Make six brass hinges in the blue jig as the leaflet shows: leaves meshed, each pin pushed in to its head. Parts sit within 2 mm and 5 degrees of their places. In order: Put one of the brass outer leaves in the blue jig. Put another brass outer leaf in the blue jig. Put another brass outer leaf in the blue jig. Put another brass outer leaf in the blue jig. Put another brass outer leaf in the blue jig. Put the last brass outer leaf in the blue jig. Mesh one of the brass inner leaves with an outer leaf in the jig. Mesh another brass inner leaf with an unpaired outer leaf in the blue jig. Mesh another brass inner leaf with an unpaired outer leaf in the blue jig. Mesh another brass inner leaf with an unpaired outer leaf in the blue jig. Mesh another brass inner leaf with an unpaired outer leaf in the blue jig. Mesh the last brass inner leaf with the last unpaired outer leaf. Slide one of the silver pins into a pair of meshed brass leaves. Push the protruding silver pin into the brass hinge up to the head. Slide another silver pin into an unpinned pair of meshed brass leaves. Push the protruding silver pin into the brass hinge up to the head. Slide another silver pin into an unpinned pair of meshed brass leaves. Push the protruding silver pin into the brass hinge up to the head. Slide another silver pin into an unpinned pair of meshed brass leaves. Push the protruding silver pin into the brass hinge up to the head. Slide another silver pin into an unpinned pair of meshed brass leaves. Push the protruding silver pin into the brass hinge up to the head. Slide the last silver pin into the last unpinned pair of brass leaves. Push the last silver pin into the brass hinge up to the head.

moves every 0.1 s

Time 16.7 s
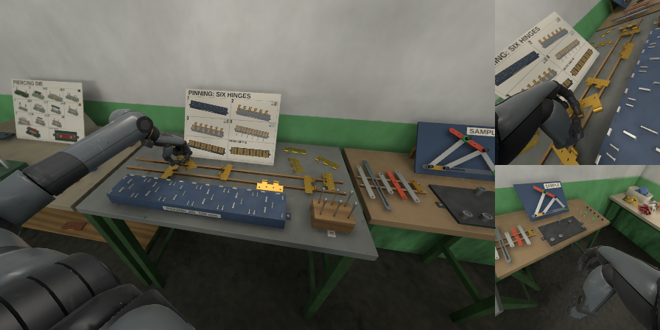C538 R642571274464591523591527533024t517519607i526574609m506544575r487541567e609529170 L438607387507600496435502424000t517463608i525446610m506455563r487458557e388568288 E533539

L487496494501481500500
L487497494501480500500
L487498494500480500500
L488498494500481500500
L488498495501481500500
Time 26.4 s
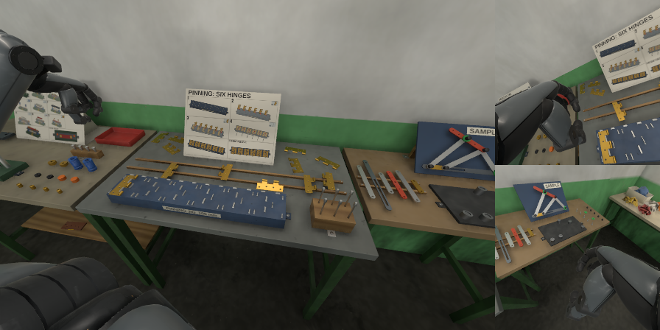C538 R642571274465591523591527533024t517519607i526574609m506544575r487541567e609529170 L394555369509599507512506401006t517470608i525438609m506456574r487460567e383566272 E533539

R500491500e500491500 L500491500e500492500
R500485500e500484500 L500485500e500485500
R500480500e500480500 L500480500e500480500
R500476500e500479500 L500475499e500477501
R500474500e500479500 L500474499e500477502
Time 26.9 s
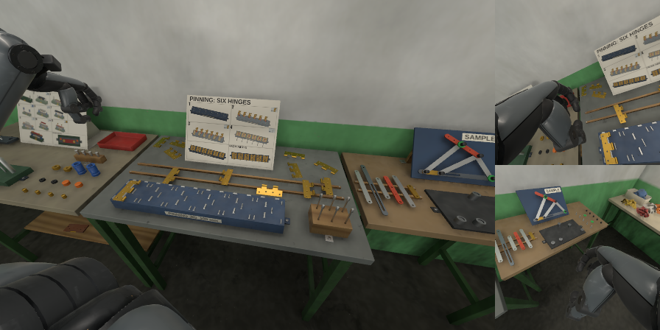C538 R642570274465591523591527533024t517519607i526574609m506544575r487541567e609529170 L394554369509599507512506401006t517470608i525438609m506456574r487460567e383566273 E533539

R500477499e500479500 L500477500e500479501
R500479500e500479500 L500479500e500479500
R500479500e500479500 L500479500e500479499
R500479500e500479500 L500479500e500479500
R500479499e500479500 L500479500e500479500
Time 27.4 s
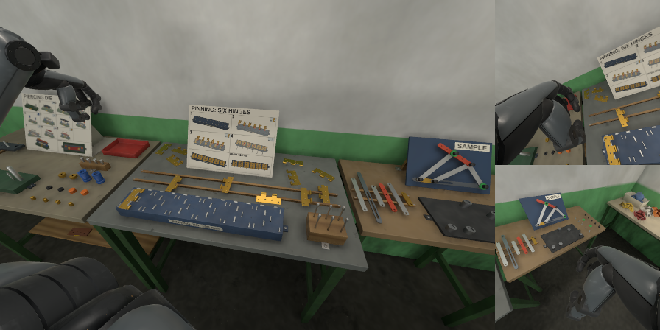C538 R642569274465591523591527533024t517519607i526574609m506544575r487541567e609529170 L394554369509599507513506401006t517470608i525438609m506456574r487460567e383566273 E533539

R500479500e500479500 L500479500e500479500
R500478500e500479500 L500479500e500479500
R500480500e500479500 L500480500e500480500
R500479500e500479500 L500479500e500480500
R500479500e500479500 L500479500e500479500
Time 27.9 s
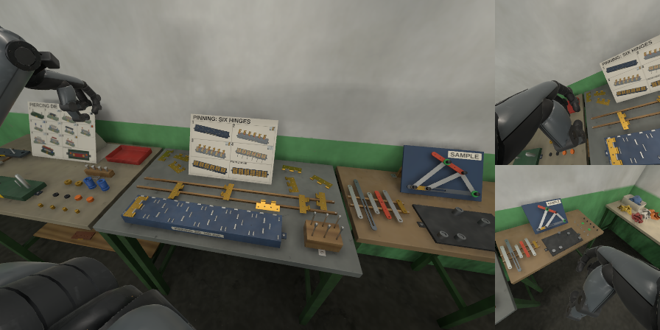C538 R642569274465591523591527533024t517519607i526574609m506544575r487541567e609529170 L394554369509599507512506401006t517470608i525438609m506456574r487460567e383566273 E533539

R500479500e500479500 L500479500e500479499
R500480500e500479500 L500480500e500480499
R500482500e500479500 L500482500e500481498
R500486500e500480500 L500486500e500483497
R500492500e500487500 L500492500e500489497
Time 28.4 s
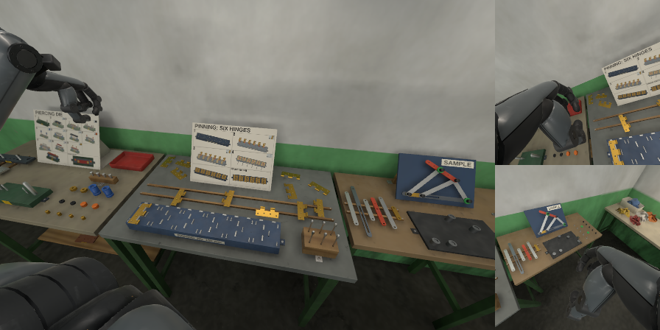C538 R642570274465591523591527533024t517519607i526574609m506544575r487541567e609529170 L394555369509599507512506401006t517470608i525438609m506456574r487460567e383566273 E533539

hold
R500500500
L500499500
hold
hold
B500500502
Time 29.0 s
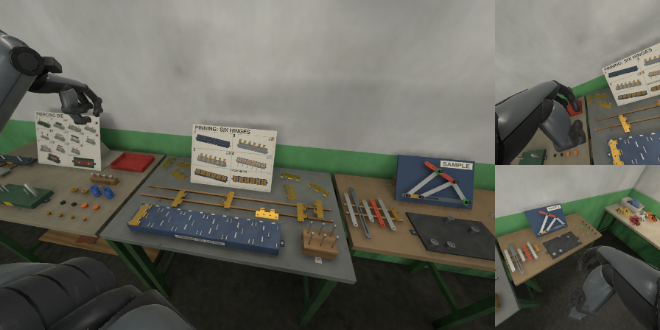C538 R642571274465591523591527533024t517519607i526574609m506544575r487541567e609529170 L394555369509599507512506401006t517470608i525438609m506456574r487460567e383567272 E533539

B500500509
B500500521
L499500500 B500500534
L498500500 B500500545
R498499502 L497500500 B500500554
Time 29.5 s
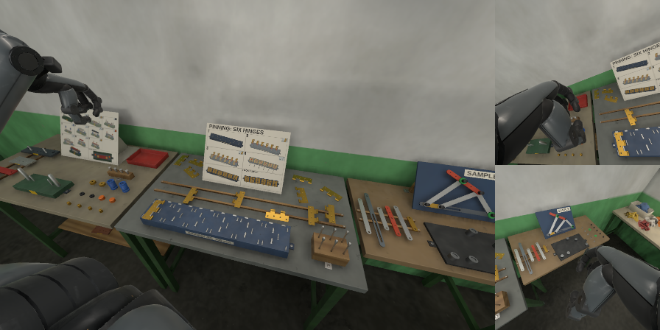C538 R642571274464591523591527533024t517519607i526574609m506544575r487541567e609529172 L394555369509599507512506401006t517470608i525438609m506456574r487460567e381567270 E532539

L498500499 B500500562
L499500499 B500500568
B500500573
R500500500 B500500577
B500500580
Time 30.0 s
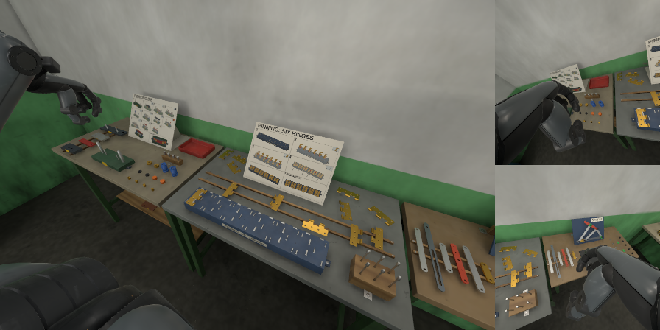C538 R642571275464591523591527533024t517519607i526574609m506544575r487541567e609529171 L394555369509599507512506401006t517470608i525438609m506456574r487460567e383567272 E533539

L499500500 B500500581
B500500580
B500500576
B500500570
B500500564
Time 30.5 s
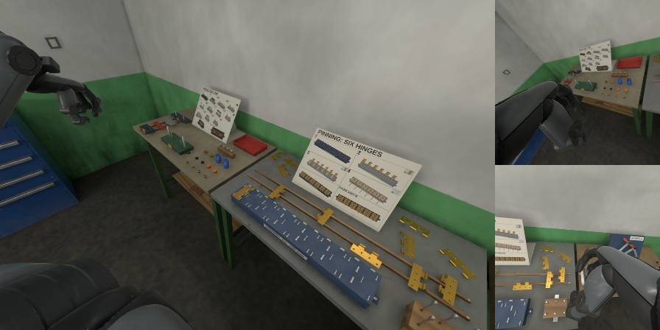C538 R642571275465591523591527533024t517519607i526574609m506544575r487541567e610529170 L394555369509599507512506401006t517470608i525438609m506456574r487460567e383567272 E533539

B500500556
B500500547
R501500499 L501500500 B500500537
L502500500 B500500525
R501500498 L502499500 B500500513
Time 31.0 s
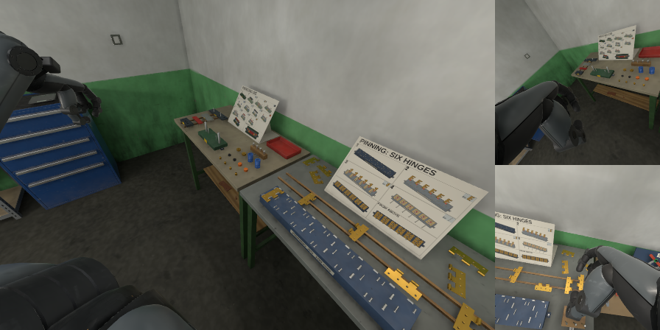C538 R642571275465591523591527533024t517519607i526574609m506544575r487541567e610529170 L394556369509599507513506401006t517470608i525438609m506456574r487460567e383567272 E533539

R501500498 L502499500 B502500504
B510500500
B521500499
B533500500
B544500500
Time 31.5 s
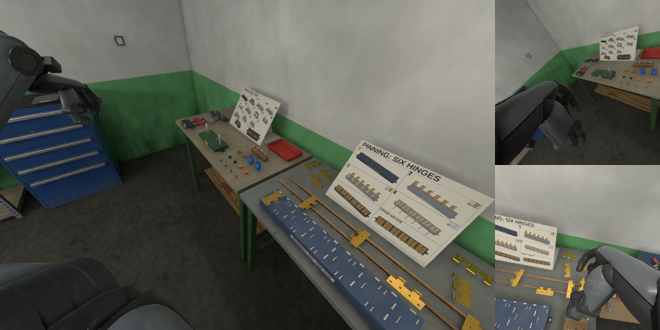C538 R642571275465591523591527533024t517519607i526574609m506544575r487541567e610529172 L394555369509599508513507401006t517470608i525438609m506456574r487460567e384567274 E533539

B553500500
B560500500
B564500500
B566500500
B566500500
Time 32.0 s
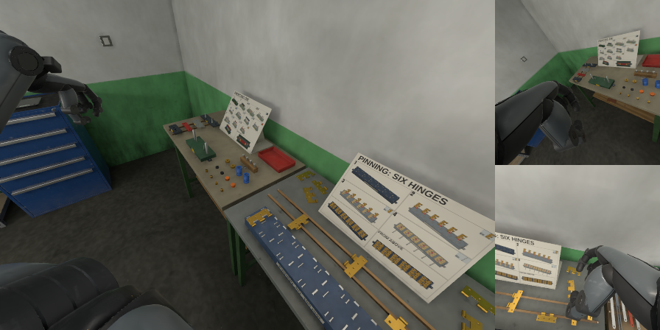C538 R642571274465591523591527533024t517519607i526574609m506544575r487541567e609529170 L394555369509599507512506401006t517470608i525438609m506456574r487460567e383567272 E533539

B564500501
R500500500 L500500501 B558500501
B552500501
B543500500
B532500500
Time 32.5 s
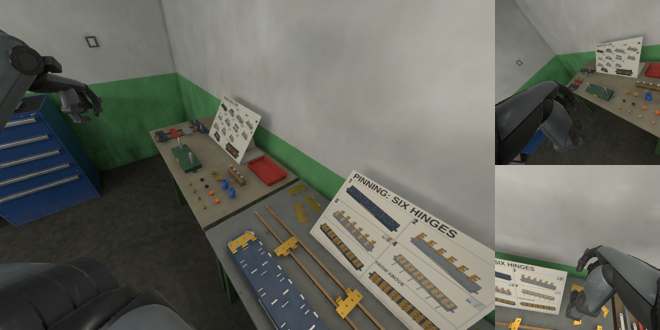C538 R642571274464591523590528533024t517519607i526574609m506544575r487541567e608529169 L394556369509599507512506401006t517470608i525438609m506456574r487460567e382567271 E532539

B520500500
B509500499
B502500493
B499500481
R500499498 L500499498 B499500466
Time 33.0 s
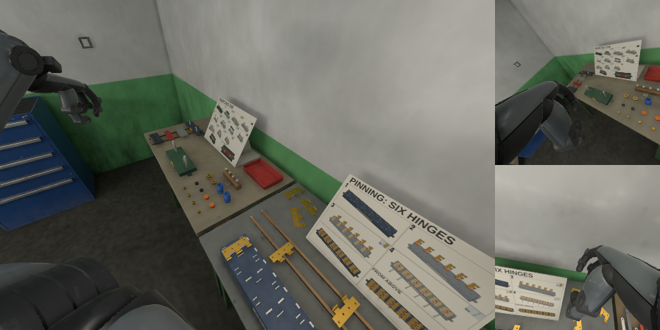C538 R642571274465591523591527533024t517519607i526574609m506544575r487541567e609529170 L394555369509599507513506401006t517470608i525438609m506456574r487460567e383567273 E533539

R502501499 L503500501 B500500452
L504500502 B500500442
R502501500 L503499502 B500500434
L501499500 B500500428
B500500424
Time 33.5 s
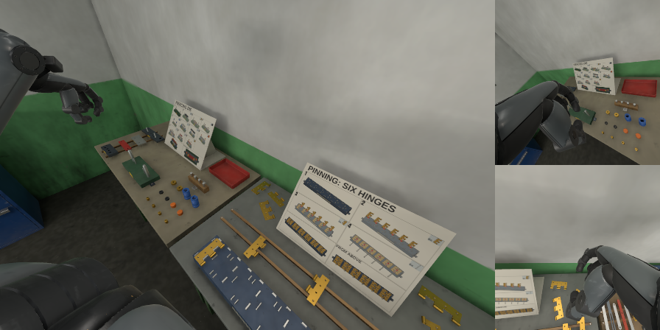C538 R642571274464591523591527533024t517519607i526574609m506544575r487541567e609529169 L395555369509599507512506401006t517470608i525438609m506456574r487460567e383566272 E533539

R500499498 L500500499 B500500423
B500500424
B500500428
L500500500 B500500435
R499500500 B500500444
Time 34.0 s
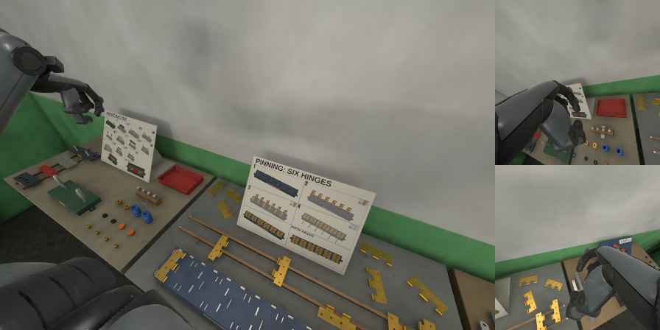C538 R642571274464591523591527533024t517519607i526574609m506544575r487541567e608529170 L395555370509599507512506401006t517470608i525438609m506456574r487460567e383566273 E533539

B500500455
L498500499 B500500468
R499500502 B500500482
L498501500
R499499502 L498501500
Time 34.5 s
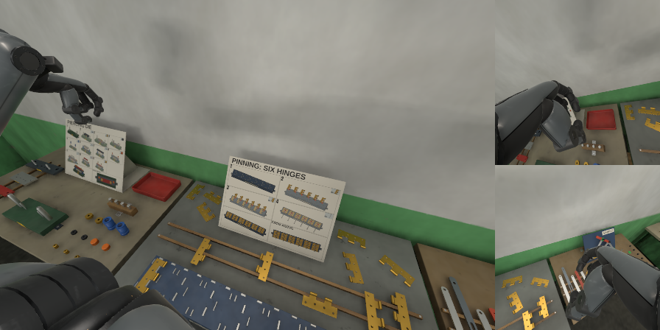C538 R642571274464591523591527533024t517519607i526574609m506544575r487541567e609529170 L395555369509599507513506401006t517470608i525438609m506456574r487460567e383567273 E533539

R499499501 L498500500
hold
hold
hold
hold
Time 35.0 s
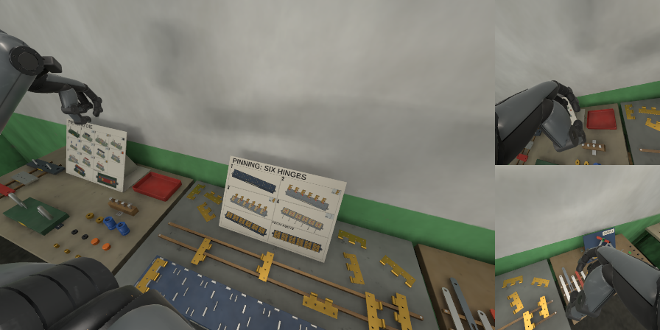C538 R642571274465591523591527533024t517519607i526574609m506544575r487541567e609529170 L394555369509599507513506401006t517470608i525438609m506456574r487460567e383567273 E533539

hold
hold
E494513
E484536
E475557
E474561
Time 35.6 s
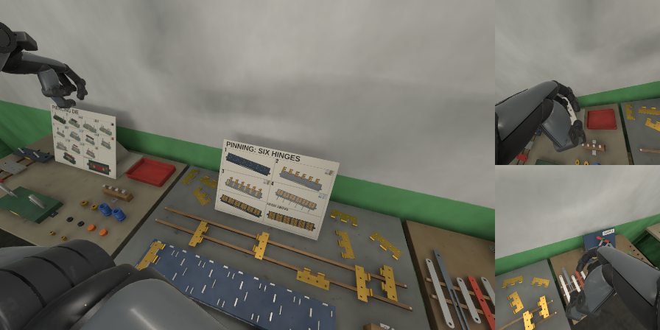C544 R639568283463591521589527537024t517519607i526574609m506544575r487541567e612526177 L387553365509599508517506402006t517470608i525438609m506456574r487460567e381564268 E530545

E481544
hold
hold
hold
hold
hold
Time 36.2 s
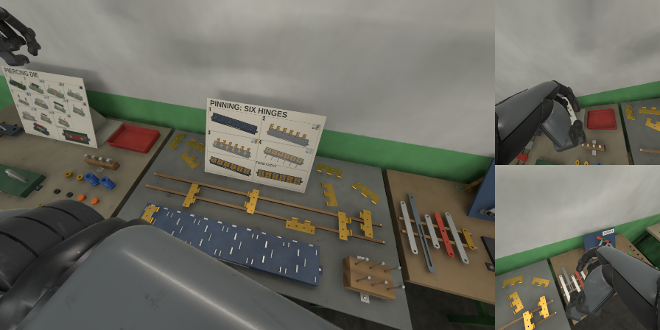C553 R635565294462591519586527543024t517519607i526574609m506544575r487541567e615523186 L378549359508599508524506403006t517470608i525438609m506456574r487460567e378561262 E526554

hold
L503505501500501500500t500502500i500497500
L506512503500503499500t500508501i501492500
L512522506500506499500t500513500i501487500
L517532510499509499500t500512501i501488500
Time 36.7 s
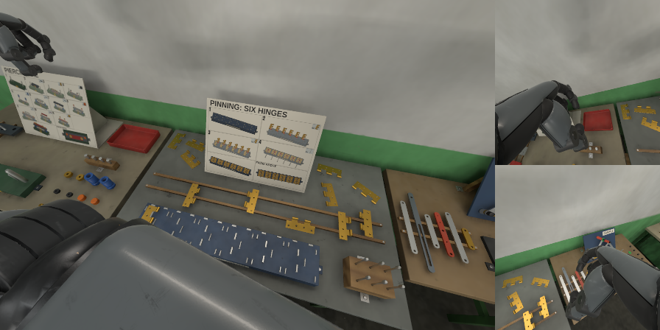C553 R635565294462591519586527543024t517519607i526574609m506544575r487541567e615523187 L381554361509599508519506402017t517477608i526430609m506456574r487460567e379563261 E526554

L522541512499512498500
L525546513499513497500t500503500e503513496
L526549514499513498500t500501499e503512498
L525549514499513498500e503511500
L526548514499514498500e503510503
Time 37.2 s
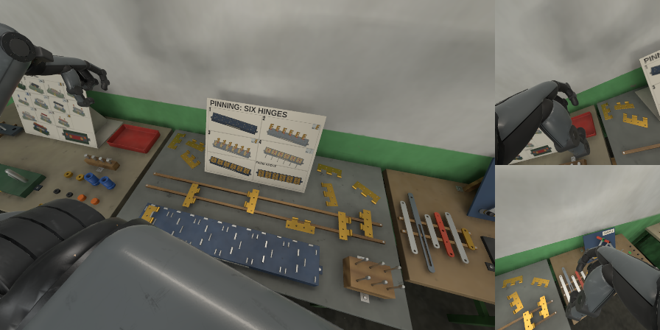C553 R635565294462591519586527543024t517519607i526574609m506544575r487541567e615523187 L396581368514599502494503400028t517484608i527423609m506456574r487460567e380569261 E526554

L526549514499514498500e503508506
L526549514499513498500
L525549513499513498500
L524549513499513498500
L524550513499512498500
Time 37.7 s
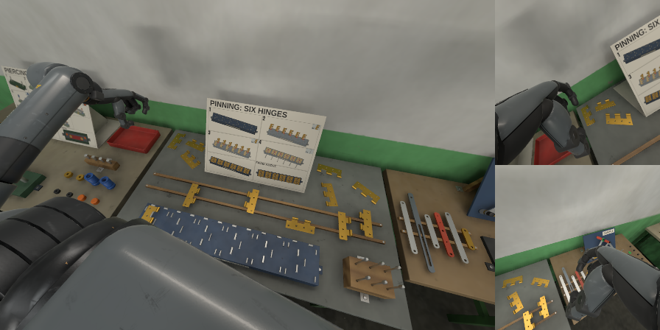C553 R635565294462591519586527543024t517519607i526574609m506544575r487541567e615523186 L409608375517598495469500405028t517484608i527423609m506456574r487460567e382574266 E526554

L523550513499511499500
L522550512499511499500
L521551511499511499500e509511520
L521552511499511499500
L520552511499510499500
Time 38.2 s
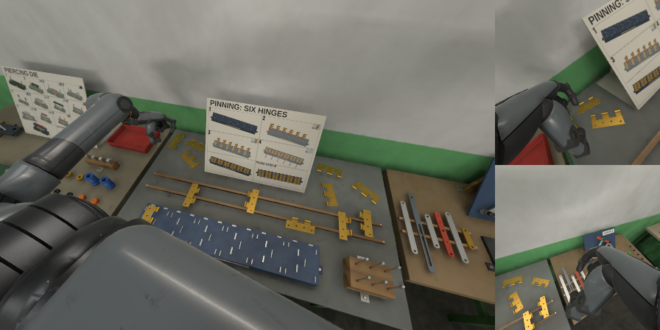C553 R635565294462591519586527543024t517519607i526574609m506544575r487541567e615523187 L421635381517598488450498413028t517484608i527423609m506456574r487460567e387580277 E526554

L519552510499509499500
L517547509499508500500
L514540507499507500500
L510528505500505500500
L506517503500503500500
